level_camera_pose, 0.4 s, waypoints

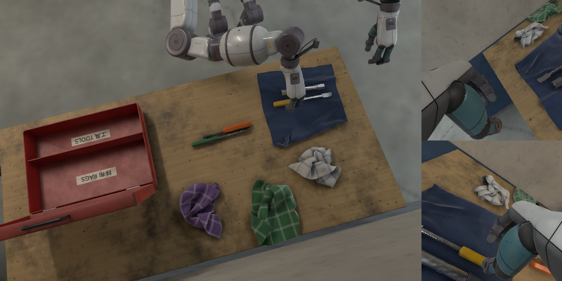R 274 1155 527, -1 100 0, 14 0 -99, 34, tips 21 31 153, 30 85 155, 6 85 154. L 583 1086 679, 1 100 -8, -16 8 98, 36, tips 21 -30 153, 30 -86 155, 6 -86 154. Base. Camera 2020, -3 96 29, 100 4 0
R569789382499600500514500401034t500500500i500500500m500500500 L646772420501600492484508598036t500500500i500500500m500500500 B500500500

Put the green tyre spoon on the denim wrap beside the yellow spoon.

R531783365499600500519500402034i500499500 L646771420501600492484508598036m500499500
